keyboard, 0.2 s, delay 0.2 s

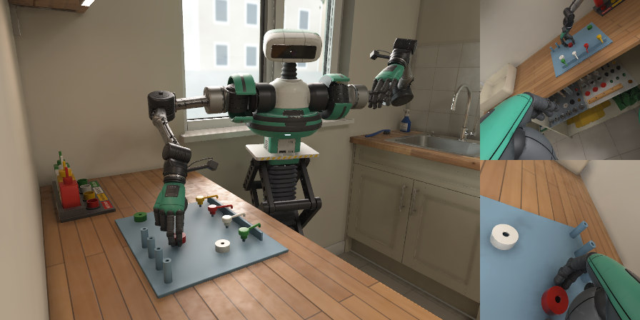R -161 413 773, 0 100 0, 0 0 -100, 48, tips 14 15 124, 24 78 125, 7 79 126, -10 40 66, -22 40 59. L 491 101 1144, 0 100 0, 75 0 66, 96, tips 15 12 123, 21 -106 124, 4 -106 125, -13 -107 122, -28 -104 102. Base. Camera 438, 0 26 97, 100 0 0

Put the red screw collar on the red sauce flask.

R> r3 w1 e1 x19 thumb 0 -1 0 middle 0 1 0
